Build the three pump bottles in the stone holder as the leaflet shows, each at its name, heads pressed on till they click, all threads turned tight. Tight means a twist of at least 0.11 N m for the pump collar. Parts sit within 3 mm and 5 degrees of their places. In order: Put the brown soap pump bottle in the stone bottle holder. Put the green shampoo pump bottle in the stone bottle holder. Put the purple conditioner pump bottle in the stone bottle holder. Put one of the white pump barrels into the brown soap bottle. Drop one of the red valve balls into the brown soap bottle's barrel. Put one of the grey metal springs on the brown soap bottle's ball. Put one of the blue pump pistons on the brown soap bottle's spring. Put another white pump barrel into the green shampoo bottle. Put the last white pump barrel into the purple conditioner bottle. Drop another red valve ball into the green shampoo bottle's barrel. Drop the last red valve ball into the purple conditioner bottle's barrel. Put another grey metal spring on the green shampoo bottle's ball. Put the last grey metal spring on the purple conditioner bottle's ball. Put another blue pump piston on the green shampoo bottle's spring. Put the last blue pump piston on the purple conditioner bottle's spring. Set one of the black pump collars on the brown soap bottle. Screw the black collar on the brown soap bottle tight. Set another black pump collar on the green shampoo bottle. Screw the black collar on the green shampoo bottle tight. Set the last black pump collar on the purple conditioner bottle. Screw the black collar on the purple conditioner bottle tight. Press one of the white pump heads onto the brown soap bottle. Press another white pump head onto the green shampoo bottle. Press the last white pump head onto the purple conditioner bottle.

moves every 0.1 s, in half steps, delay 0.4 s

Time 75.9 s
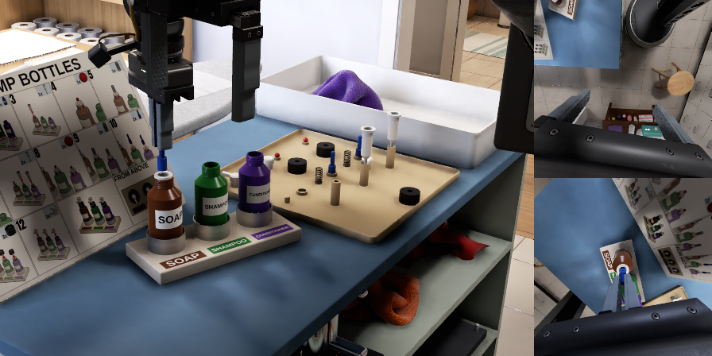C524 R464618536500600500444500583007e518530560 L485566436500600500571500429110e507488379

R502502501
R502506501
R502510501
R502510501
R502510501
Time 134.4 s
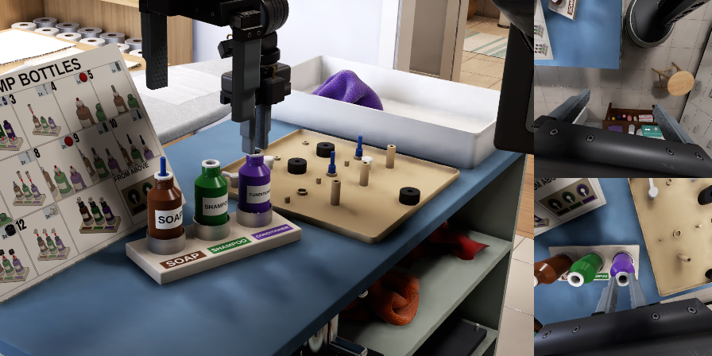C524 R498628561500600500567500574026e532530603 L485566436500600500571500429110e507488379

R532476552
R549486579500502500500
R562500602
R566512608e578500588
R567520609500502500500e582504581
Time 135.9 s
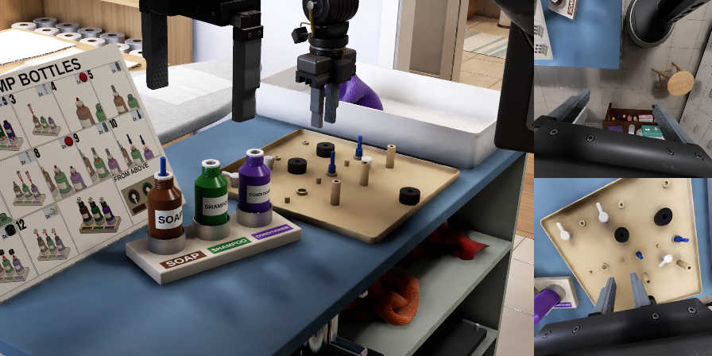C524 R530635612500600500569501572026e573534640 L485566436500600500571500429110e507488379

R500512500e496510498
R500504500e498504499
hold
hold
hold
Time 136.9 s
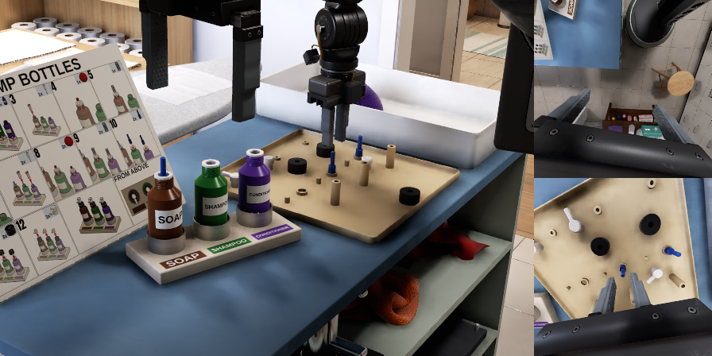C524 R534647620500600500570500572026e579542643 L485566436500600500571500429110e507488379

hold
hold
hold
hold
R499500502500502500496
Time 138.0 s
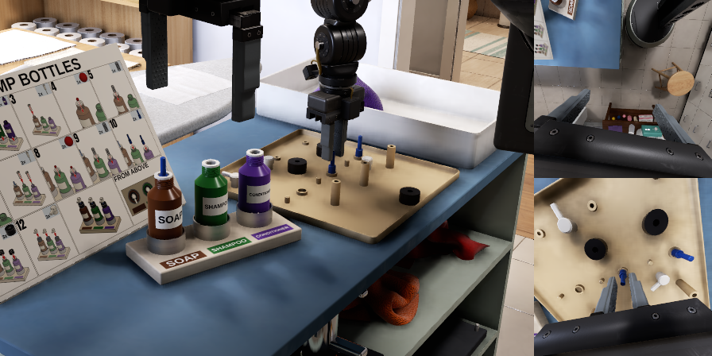C524 R534654620500600500570500571022e577547642 L485566436500600500571500429110e507488379

R500500500500500500496
hold
R500500500500500500497
hold
hold
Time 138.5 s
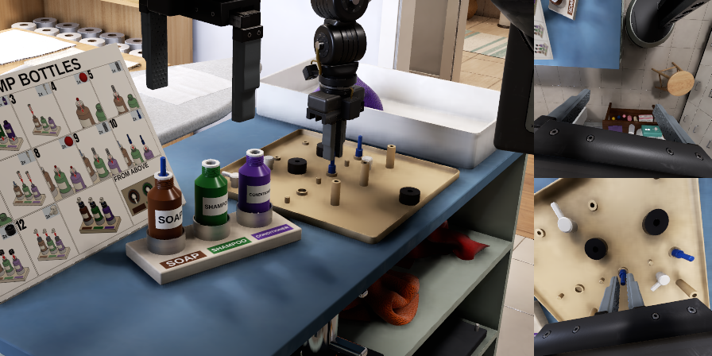C524 R534654619500600500570500571010e577547642 L485566436500600500571500429110e507488379

R501488498
R499470497500500500497
R489448486
R473432466
R456424441
R445424424e433452468
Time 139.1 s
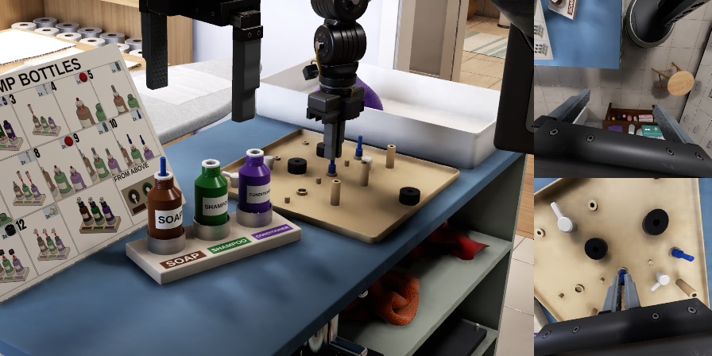C524 R534654619500600500570500571007e577546642 L485566436500600500571500429110e507488379

R437430413
R432434409
R431440406
R431444408
R430448405
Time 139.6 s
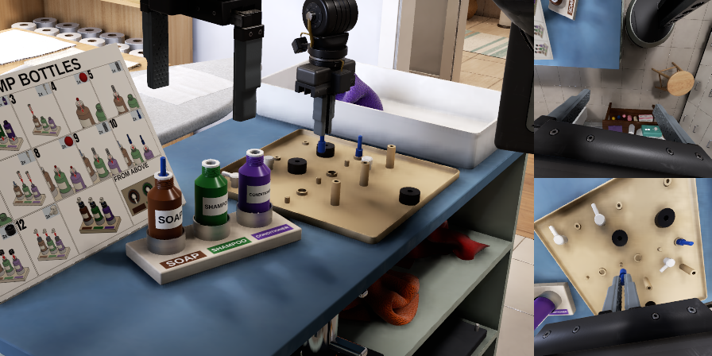C524 R525636607499600500570501571007e566535637 L485566436500600500571500429110e507488379

R430452405e422462419
R429454402e424448407
R426458399e428454400
R427464402e436470402
R429474402
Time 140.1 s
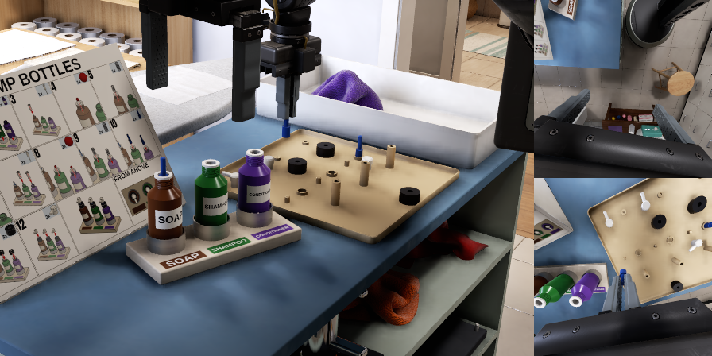C524 R509622586500600500570500571007e549529624 L485566436500600500571500429110e507488379

R433486411
R443502423
R459516445
R478528468
R490528488
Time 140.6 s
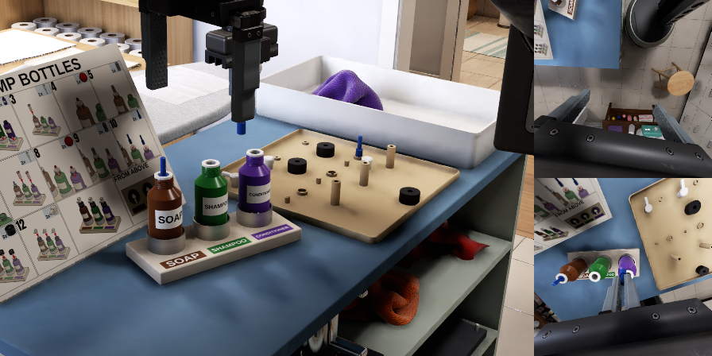C524 R490613561500600500570500571007e532520600 L485566436500600500571500429110e507488379

R498518499
R501510503
hold
hold
hold
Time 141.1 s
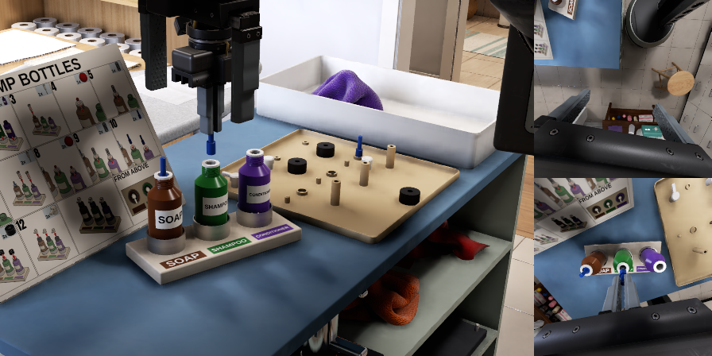C524 R481616549500600500570500571007e524524586 L484566436500600500571500429110e507488379

hold
hold
hold
R500502500
R498506499
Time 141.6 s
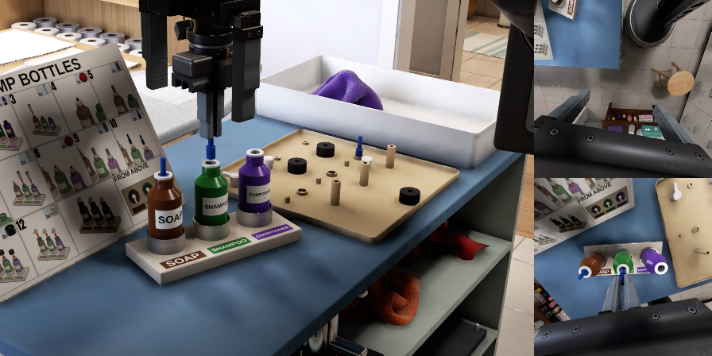C524 R481618549500600500570500572007e524525586 L485566436500600500571500429110e507488379

R498510499
R500510500
R502512501
R502512501
R502512501
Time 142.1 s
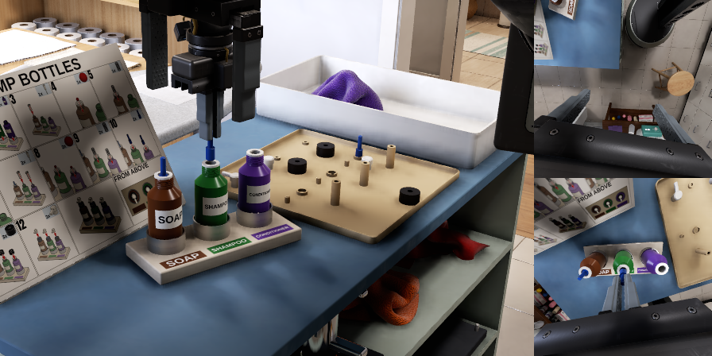C524 R481619549500600500570500571007e524526586 L485566436500600500571500429110e507488379

R501510498
R501510498
R500510500
R499512502
R500512500
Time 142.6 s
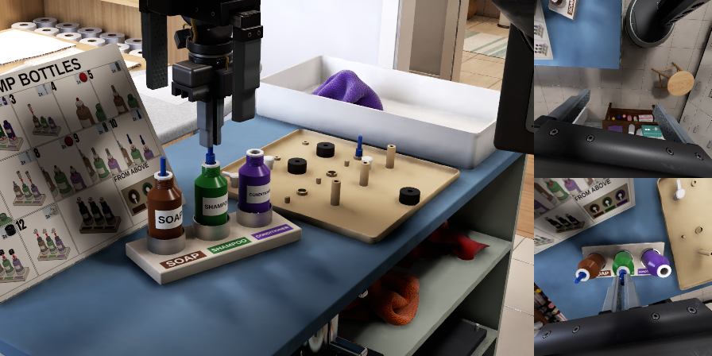C524 R481622549500600500570500571007e524528586 L485566436500600500571500429110e507488379

R500512500
R500510500
R500506500
R500500500
hold
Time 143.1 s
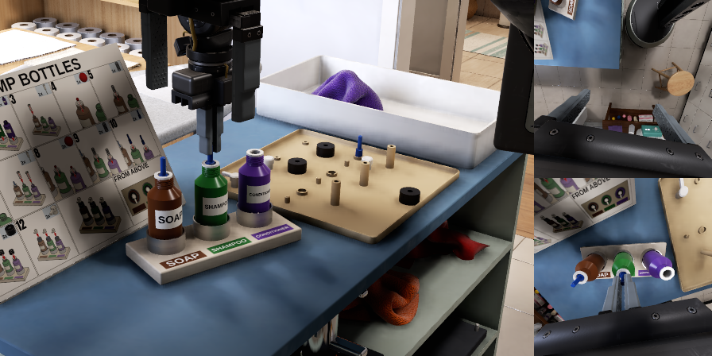C524 R481624549500600500570500571007e523530585 L485566436500600500571500429110e507488379

R500500500
hold
hold
hold
R500500500500500500519
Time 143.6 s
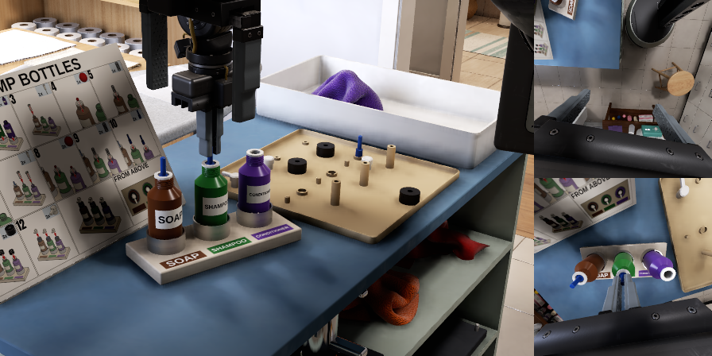C524 R481625549500600500570500571007e523530585 L485566436500600500571500429110e507488379

hold
hold
hold
hold
hold
R502492501
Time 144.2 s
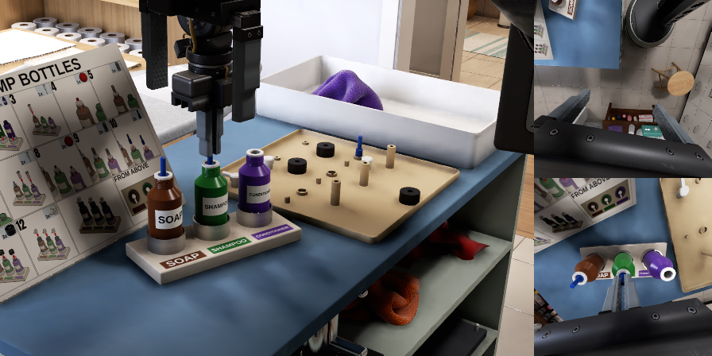C524 R481625549500600500570500571019e523530585 L485566436500600500571500429110e507488379

R502474501
R508456511
R526454533
R547462562
R566480590
R576494609
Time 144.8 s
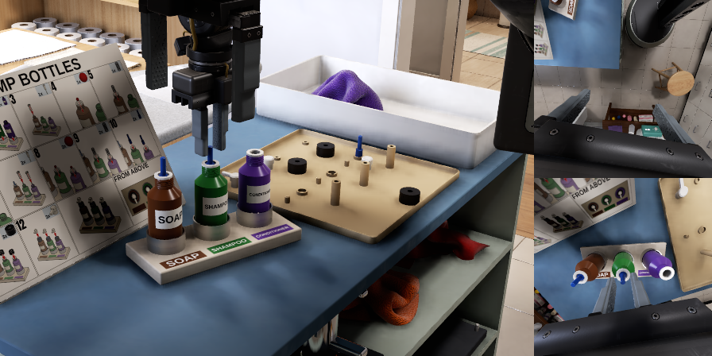C524 R481622549500600500570500572026e524527587 L485566436500600500571500429110e507488379

R583508615e572496609
R584514613e579500604
R581518609e582506594
R583522610e590510591
R581526609e593512582
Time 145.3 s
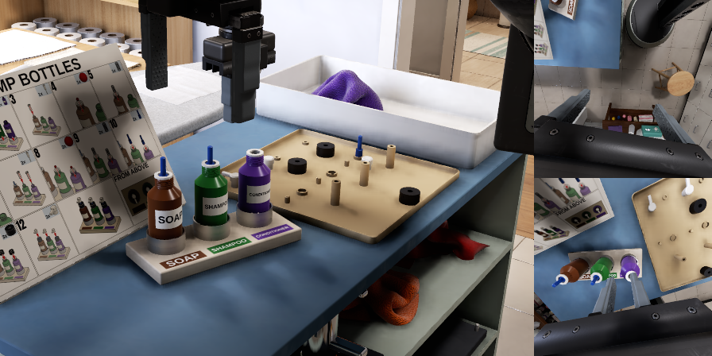C524 R493616565499600500570501571026e534523605 L485566436500600500571500429110e507489379

R581530609
R582534612
R581536609
R581540609
R578542606
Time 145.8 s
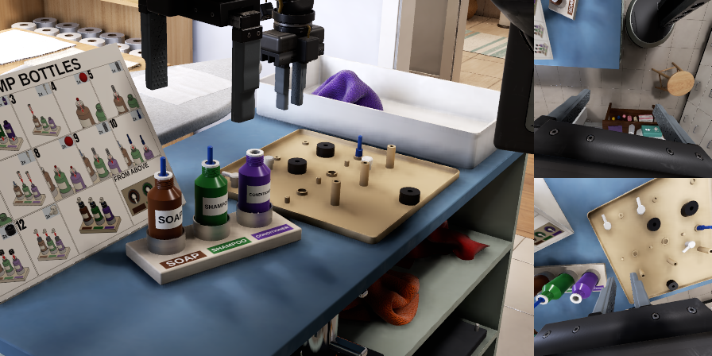C524 R514620593499600500570501572026e556524629 L485566436500600500571500429110e507488379

R575546604
R571550598
R562554584
R547552565
R530548542
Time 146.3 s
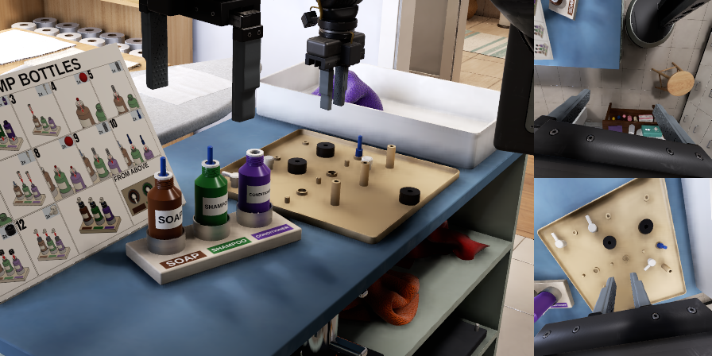C524 R534630621500600499570501572026e583532644 L485566436500600500571500429110e507489379

R516540522e511528501
R505526507e502526501
R502514501e504518500
hold
R500500500
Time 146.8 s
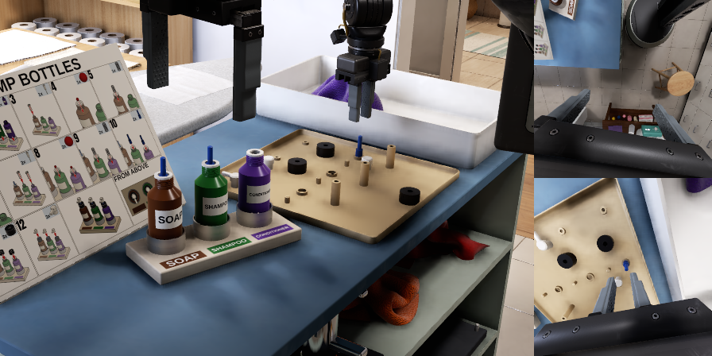C524 R549643640500600499570501572026e599539648 L485566437500600500571500429110e507489379

hold
hold
R500520500500498500500
R500540500
R500542500
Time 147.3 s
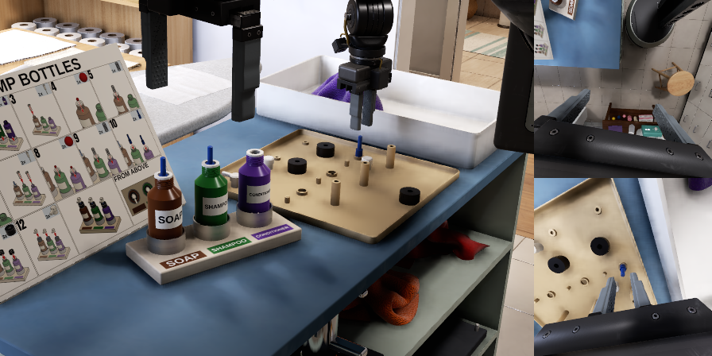C524 R550647641500600500570500571026e600543648 L485566436500600500571500429110e507488379

R500526500
R500512500
hold
hold
hold
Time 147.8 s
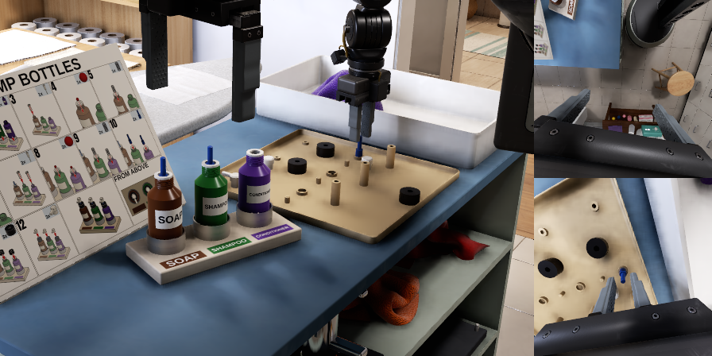C524 R549653641500600500569500572026e598546648 L485566436500600500571500429110e507488379

hold
R500500500501500498496
hold
R500500500500500500500
R500500500500500500496
R500500500500500500496
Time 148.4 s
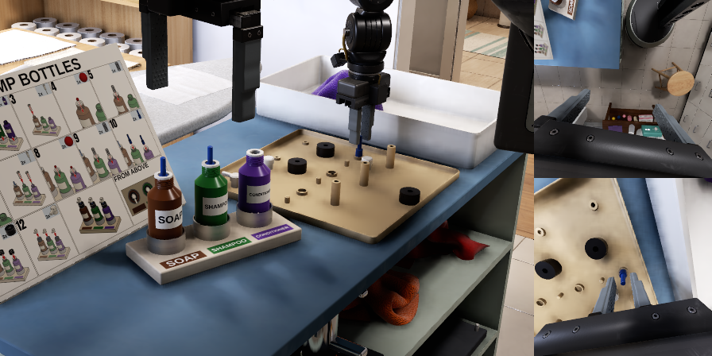C524 R549654641500600500569500572026e597547648 L485566436500600500571500429110e507488379

R500500500500500500496
R500500500500500500496
R501500498500500500496
R501500498500500500496
R500500500500500500497
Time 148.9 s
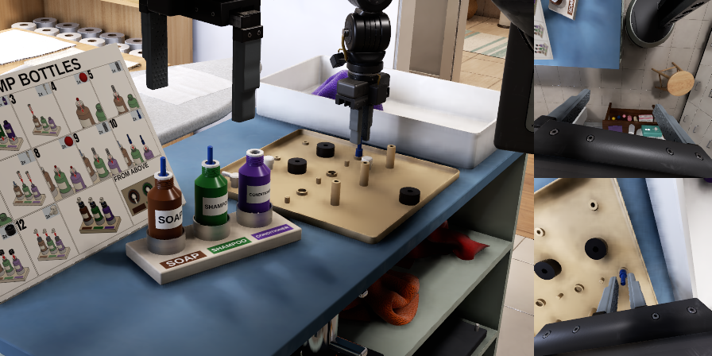C524 R549654641500600500569500572018e596547647 L485566436500600500571500429110e507488379

hold
R500500500500500500497
hold
hold
R500488500
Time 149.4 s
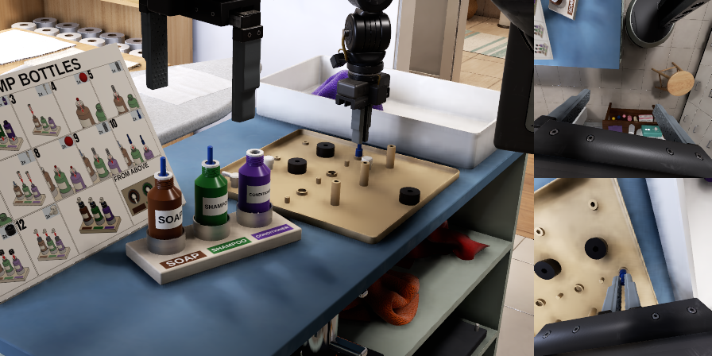C524 R549654641500600500569500572008e597547647 L485566436500600500571500429110e507488379

R499470497
R489448483
R473432457
R455424430
R444428413e440466489
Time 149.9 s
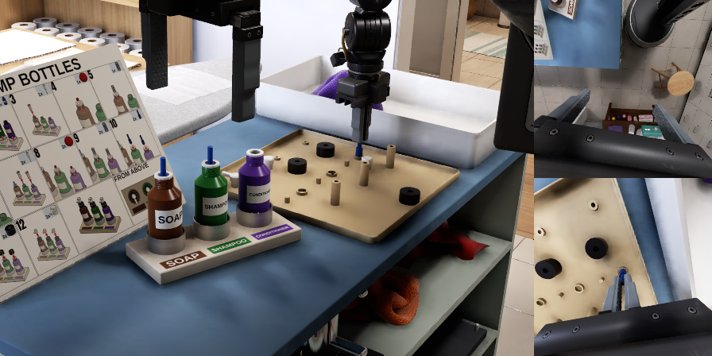C524 R549653641500600500569500572007e597546648 L485566436500600500571500429110e507488379

R438436403e421466479
R433442398e412468475
R436448397e406474465
R435450395e404474459
R433454394e399466448
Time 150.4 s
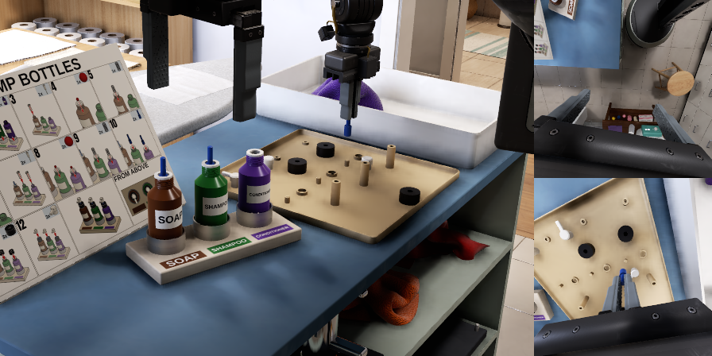C524 R540636627500600500569500572007e592540647 L485566436500600500571500429110e507488379

R432458393e399452439
R432460393e400454428
R433462394e408466425
R433466391e411462416
R433472394e417460408
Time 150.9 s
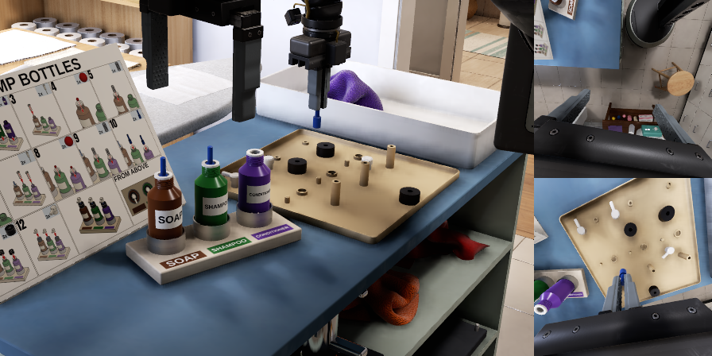C524 R523623600500600500569500572007e568532638 L485566437500600500571500429110e507488379

R436478402e429470411
R444486413
R458500433
R475518460
R488522480499500502500
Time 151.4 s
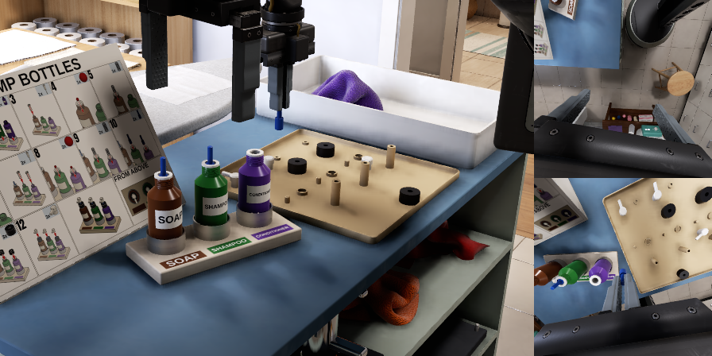C524 R506615574501600500569499572007e544521617 L485566436500600500571500429110e507488379

R496518495
R500508500
hold
R500500500
hold
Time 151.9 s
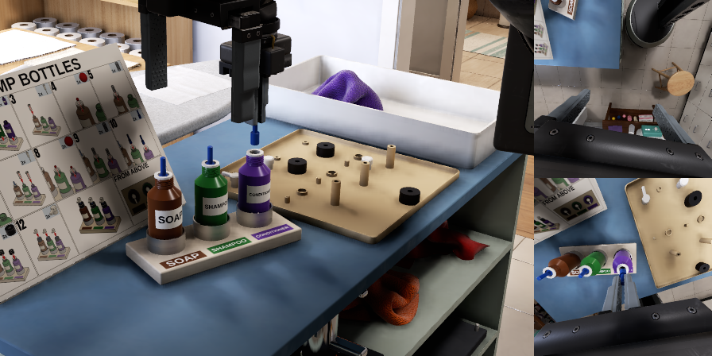C524 R498617561501600500569499572007e533522603 L485566436500600500571500429110e507488379

hold
hold
hold
R501504498
R502506496
R501508498
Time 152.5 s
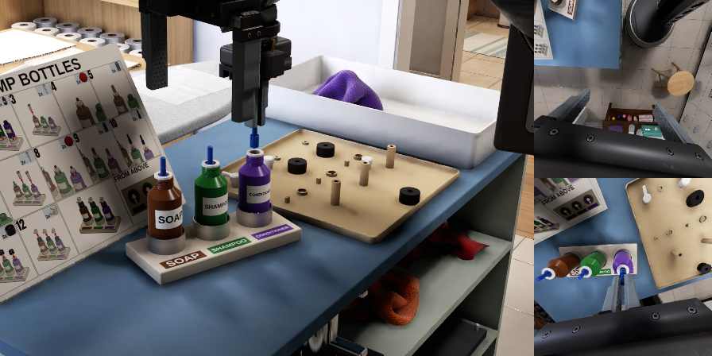C524 R498618561500600500569500572007e533523604 L485566436500600500571500429110e507488379

R500510500
R500512500
R502512501
R502512501
R500512500
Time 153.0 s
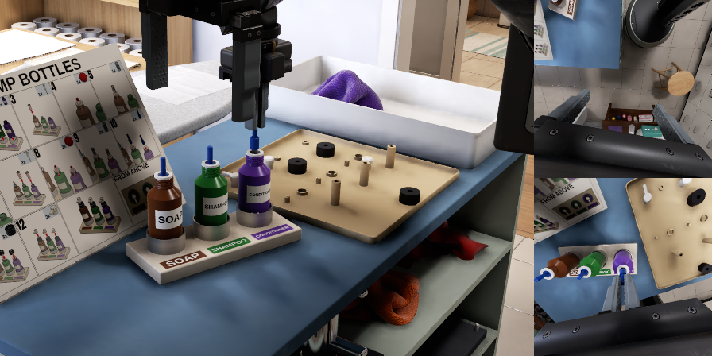C524 R498619561500600500569500572007e533524603 L485566436500600500571500429110e507488379

R500512500
R500510500
R500510500
R500510500
R500512500
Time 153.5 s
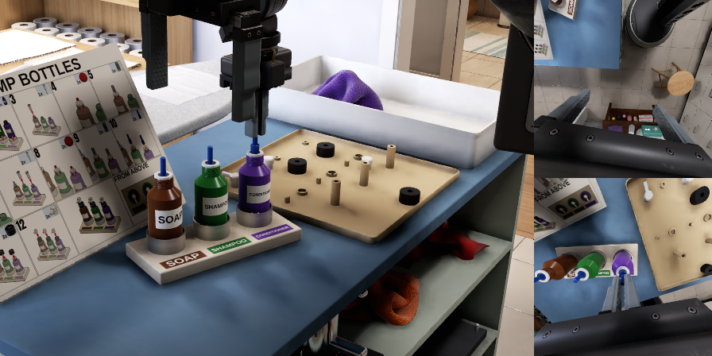C524 R498622561500600500569500572007e532526603 L485566436500600500571500429110e507488379

R500512500
hold
R500500500
hold
hold
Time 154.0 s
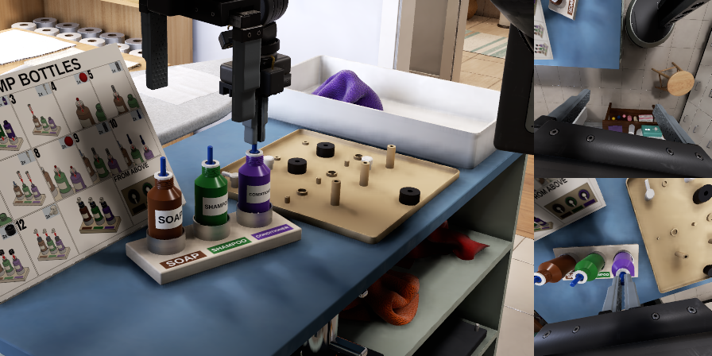C524 R498625561500600500569500572007e532528603 L485566436500600500571500429110e507488379

hold
hold
hold
R500500500500500500540
R500500500500500500540
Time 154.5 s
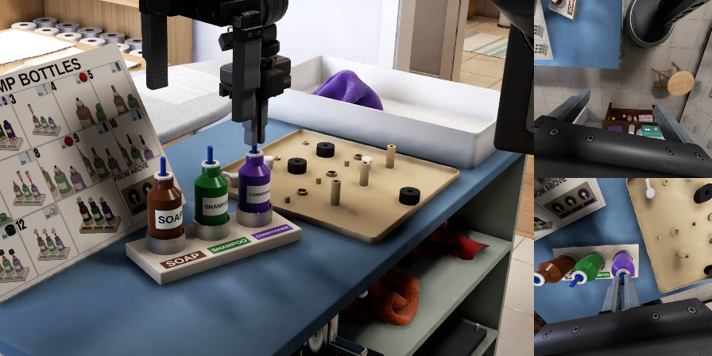C524 R498625561500600500569500572007e532528603 L485566436500600500571500429110e507488379

R500500500500500500540
R502500501500500500529
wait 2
R500496500
R499478502
R501458507500498500500
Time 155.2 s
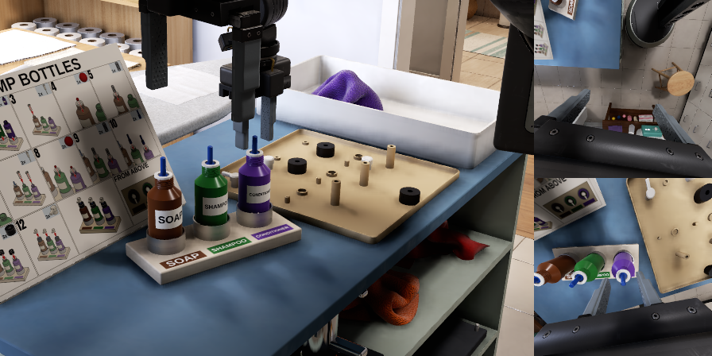C524 R498625561500600500569500572052e532528603 L485566436500600500571500429110e507488379

R509454530500494500500
R521466560500488500500
R533494593500474500500
R537520616500464500500
R540542627500458500500e564516576
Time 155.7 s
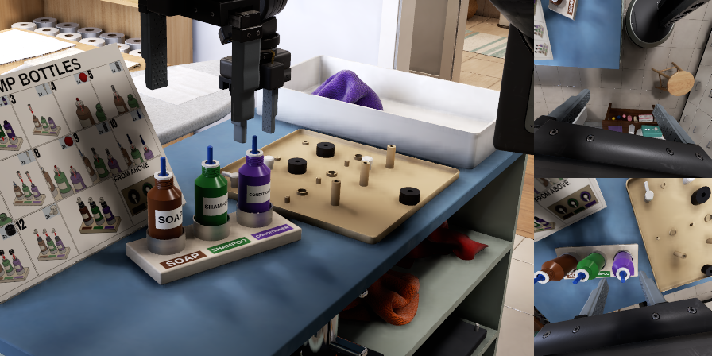C524 R498621561500600500569500572053e533526604 L484566436500600500571500429110e507488379

R539552626500456500500e568520573
R537560620500454500500e561528561
R537566616500456500500e557532552
R537572611500456500500e558548550
R535578606500456500500e554562544
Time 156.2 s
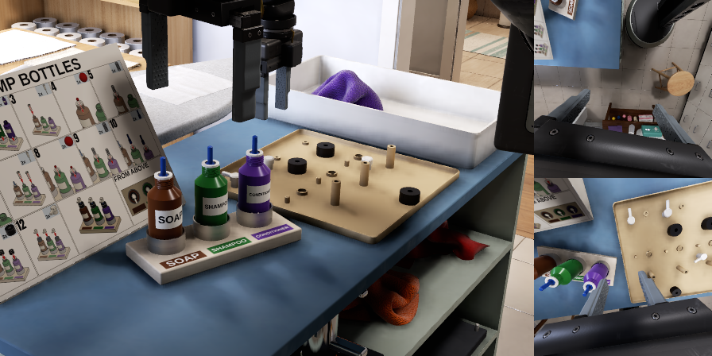C524 R505621584500600500550500587053e546524620 L485566436500600500571500429110e507488379

R528578589502464501500
R522576570502472501500e531560518
R514564543502484501500
R507550522
R502530505
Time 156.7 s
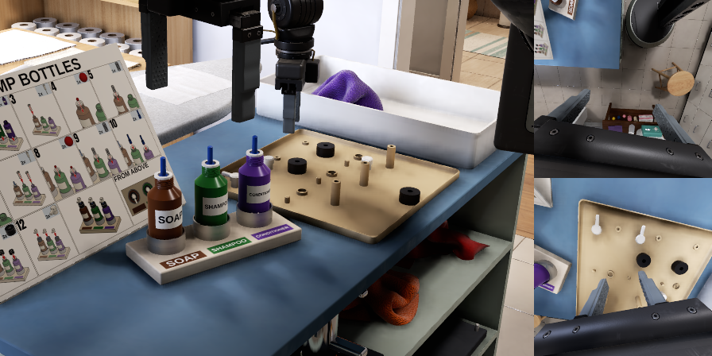C524 R516640615501600500510500600053e563537635 L485566436500600500571500429110e507488379

R500516500
hold
R500502500
hold
hold
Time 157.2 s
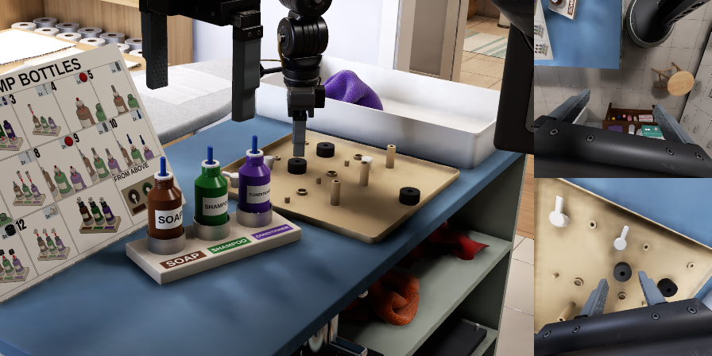C524 R518653624500600500500500600053e565546636 L485566436500600500571500429110e507488379

R501500498500498500500
hold
R500500500
hold
R500506500
R500520500
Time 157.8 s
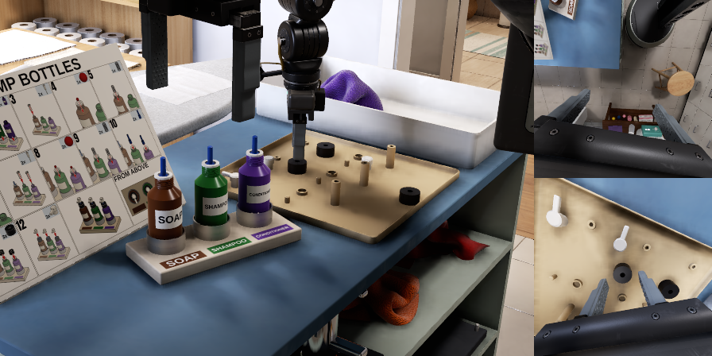C524 R518654624500600501500499600053e564546636 L485566436500600500571500429110e507488379

R498532499500502500500
R498534499
R500528500
R502516501499500502500
R501508498
hold
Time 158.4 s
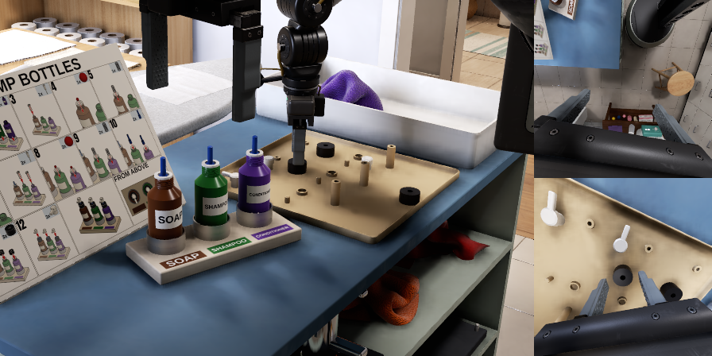C524 R518657623500600501500499600053e563548635 L485566436500600500571500429110e507488379

R500500500
hold
hold
R500500500500500500460
R500500500500500500460
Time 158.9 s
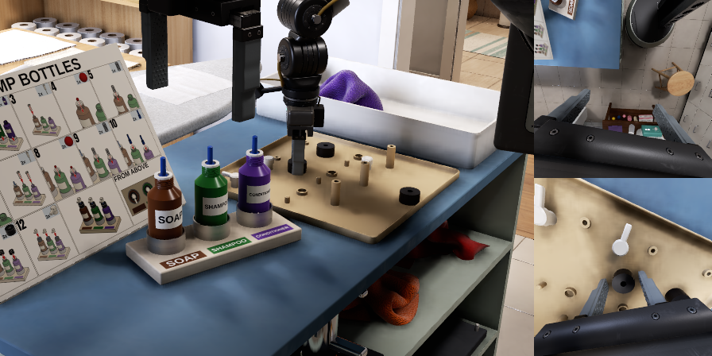C524 R518662623500600500501500600053e563551634 L485566436500600500571500429110e507488379

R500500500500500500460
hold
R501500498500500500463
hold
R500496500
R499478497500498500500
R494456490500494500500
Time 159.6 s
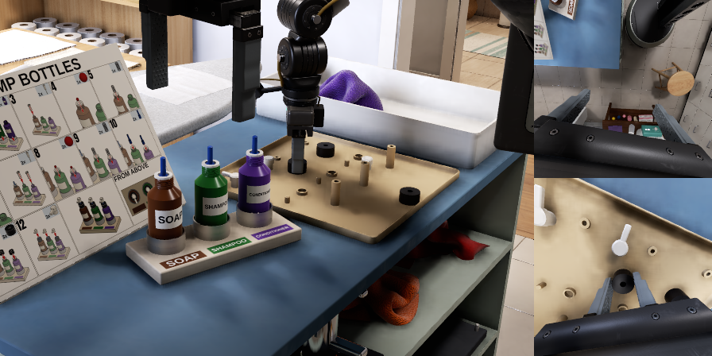C524 R518662624500600500501500600035e563551634 L485566436500600500571500429110e507488379

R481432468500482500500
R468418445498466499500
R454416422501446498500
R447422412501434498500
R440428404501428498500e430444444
